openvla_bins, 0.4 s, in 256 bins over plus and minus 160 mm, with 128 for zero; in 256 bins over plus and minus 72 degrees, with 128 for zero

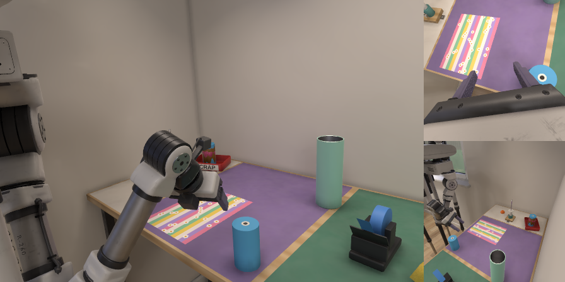R -14 145 664, 27 55 79, 94 0 -33, 80. Base. Camera 1232, -7 -96 -25

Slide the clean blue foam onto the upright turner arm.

143 125 112 127 144 133 168 128 128 128
